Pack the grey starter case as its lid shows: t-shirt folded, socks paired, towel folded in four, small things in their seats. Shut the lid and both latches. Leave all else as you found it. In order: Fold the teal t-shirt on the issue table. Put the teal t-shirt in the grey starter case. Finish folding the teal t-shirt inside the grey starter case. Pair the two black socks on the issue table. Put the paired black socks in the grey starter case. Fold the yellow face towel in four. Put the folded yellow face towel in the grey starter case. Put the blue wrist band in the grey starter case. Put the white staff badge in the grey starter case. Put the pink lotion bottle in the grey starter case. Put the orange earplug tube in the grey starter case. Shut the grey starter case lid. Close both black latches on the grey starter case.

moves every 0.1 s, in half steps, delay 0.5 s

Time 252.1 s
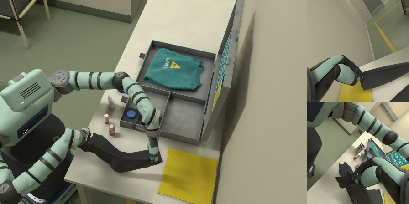C553 R440819434500600500537500593000t515537602i518549605m504546604e384789359 L516819414501600494478506597000t513462602i515451605m503454604e477789502

R504530530 L505528528500500500500
R504528530500500500500 L504528530
R503520523i499485494 L503522527
R502512517 L502512517
Rt501517492 L499504506
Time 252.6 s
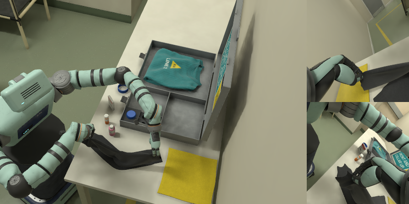C553 R443826443498600495536505593000t515537602i518549605m504546604e391788366 L519826424502599490478510597000t513462602i515451605m503454604e478793514

R497500501
Ri496487494m500495497
hold
hold
hold
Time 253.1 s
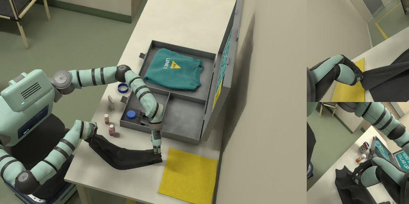C553 R444833450498600495536505593000t514538602i521547605m504545604e396792371 L521833430502599490478511597000t513462602i515451605m503454604e478796520

R497496498
L496494500
hold
L496496500
hold
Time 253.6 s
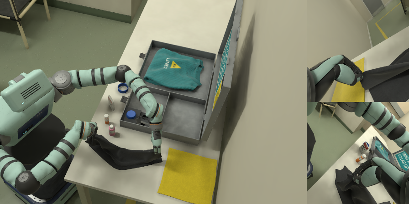C553 R444833450498600495536505593000t513539602i518547605m503545604e396792371 L521833430502599490478510597000t513462602i515451605m503454604e478796520

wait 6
R499502506 L499502506
R499508513 L500508512
R501516519 L501516519
R503520523 L502520524
R503522523 L503522523
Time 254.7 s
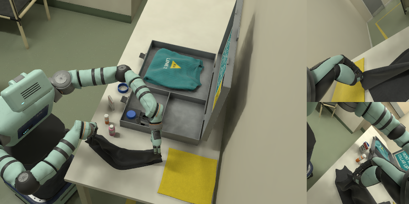C553 R444833450498600495536505593000t513539602i518547605m503545604e396792371 L521833430502599490478510597000t513462602i515451605m503454604e478796520

R502524524 L503522523
R502524524 L502522524
R503522523 L502522524498500499500
R503524523 L503522523
R501526519 L503524520498500499500
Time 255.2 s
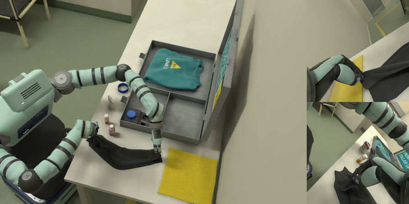C553 R445837454498600495536505593000t513539602i518547605m503545604e398794374 L522837434502599490478511597000t513462602i515451605m503454604e478798524

R500528509498500499500 L500528509
R497528501 L497530501
R496522495 L496522495
R497514494498500499500 L494514494
R496506495 L495504497
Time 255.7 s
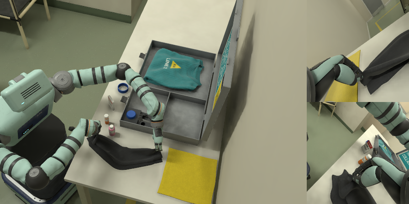C553 R447844460498600495536505593000t513539602i518547605m503545604e402798379 L523844441502599489478512597000t513462602i515451605m503454604e477801529

R496500500
hold
hold
hold
hold
